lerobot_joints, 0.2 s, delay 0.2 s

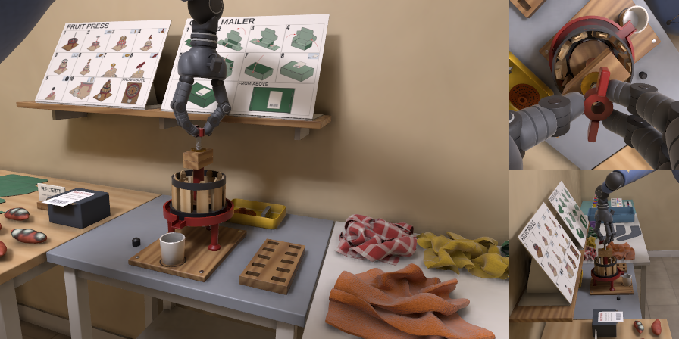R joints 144 16 -124 99 -63 50 18, 710 -14 298, -2 5 -100, -88 47 4, 15, tips 0 -19 175, 15 18 177, -15 19 177. Torso joints 454. Base. Camera 141 -580 395, 79 56 -24, 59 -81 3
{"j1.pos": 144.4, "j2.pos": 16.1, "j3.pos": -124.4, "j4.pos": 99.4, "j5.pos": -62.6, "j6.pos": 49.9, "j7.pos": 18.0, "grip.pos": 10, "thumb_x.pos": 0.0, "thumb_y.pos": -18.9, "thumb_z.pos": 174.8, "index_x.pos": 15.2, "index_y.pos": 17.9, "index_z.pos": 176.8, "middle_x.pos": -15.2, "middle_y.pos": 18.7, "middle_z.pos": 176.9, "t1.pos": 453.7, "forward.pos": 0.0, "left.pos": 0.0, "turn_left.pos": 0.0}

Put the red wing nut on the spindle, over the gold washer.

{"j1.pos": 143.8, "j2.pos": 16.4, "j3.pos": -124.3, "j4.pos": 99.9, "j5.pos": -62.3, "j6.pos": 49.0, "j7.pos": 18.5, "grip.pos": 0, "thumb_x.pos": 0.0, "thumb_y.pos": 3.0, "thumb_z.pos": 164.6, "index_x.pos": 15.2, "index_y.pos": -0.7, "index_z.pos": 169.2, "middle_x.pos": -15.2, "middle_y.pos": -2.2, "middle_z.pos": 168.0, "t1.pos": 453.8, "forward.pos": 0.0, "left.pos": 0.0, "turn_left.pos": 0.0}
